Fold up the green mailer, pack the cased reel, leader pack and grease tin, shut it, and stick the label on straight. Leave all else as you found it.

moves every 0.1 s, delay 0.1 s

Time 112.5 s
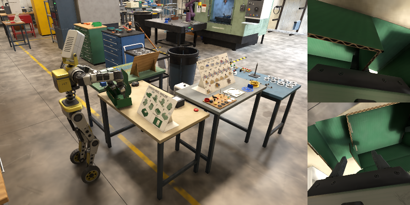C528 R419754756512597521453486587075e422664681 L392771807530594515455500589003e311701825

R492505520
R490501521
R490501522
R490501522
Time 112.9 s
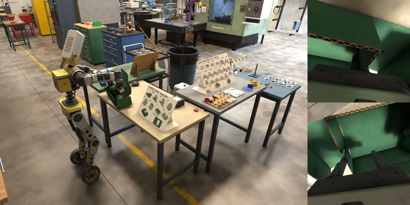C528 R415756764513597521453487587075e421668690 L392771807530594515455500589003e311701825

R491490516501500501500e497495512
R493470506502500502500e500483497
R494455497503499504500e503477481
R495453491504499505500e503477473
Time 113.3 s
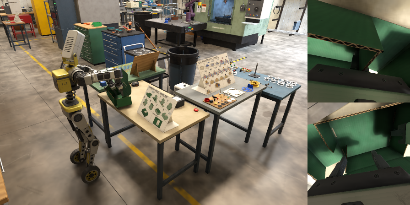C528 R412748769511597523453485587075e420665694 L392771807530594515455500589003e311701825

R497459483505499507500e503482463
R499470471507498509500
R502483460509498511500
R503496456510498512500
